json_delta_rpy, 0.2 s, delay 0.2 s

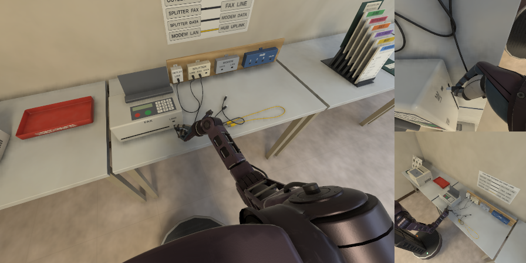R 562 -74 59, 71 70 -7, -18 8 -98, 0, tips 9 31 105, 13 48 107, 5 38 53, -8 36 47, -18 35 43. Base. Head -19 55. Camera 119 -25 655, 54 -18 -82, -32 -95 0

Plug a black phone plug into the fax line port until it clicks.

{"arm": {"position": {"x": 3.2, "y": -1.1, "z": 0.2}, "rotation": {"roll": 1.7, "pitch": 2.8, "yaw": -0.2}}}
